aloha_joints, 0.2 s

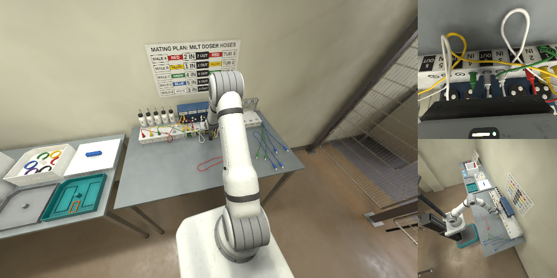R joints 8 46 107 -8 -19 5, 731 -79 74, 72 -5 -69, 7 100 0, 14. Torso joints 566. Base. Head -17 47. Camera -1 127 747, 65 -20 -73, -29 -96 0
[0.132, 0.796, 1.871, -0.136, -0.338, 0.089, 0.12, 0.566, 0.000, 0.000, 0.000, -0.299, 0.821]

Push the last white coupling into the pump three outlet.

[0.130, 0.816, 1.857, -0.124, -0.325, 0.075, 0.00, 0.566, 0.000, 0.000, 0.000, -0.298, 0.818]
